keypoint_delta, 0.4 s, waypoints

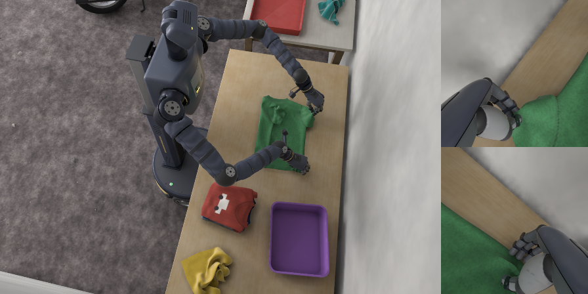R 341 1584 689, 4 100 -1, 98 -5 -17, 34, tips 15 22 125, 21 71 126, 4 72 126, -12 72 122, -28 73 109. L 440 1539 977, 7 100 -6, -80 9 59, 0, tips 15 -45 122, 17 -59 126, 4 -55 125, -13 -50 122, -27 -52 109. Base. Camera 2382, -2 89 45, 100 2 0

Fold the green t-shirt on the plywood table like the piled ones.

R500504500495501500504501498t501500499i501500500m500500500r500500500l500500500 L500500500t504474486i502522491m500508496r500500500l500500500 B500500500
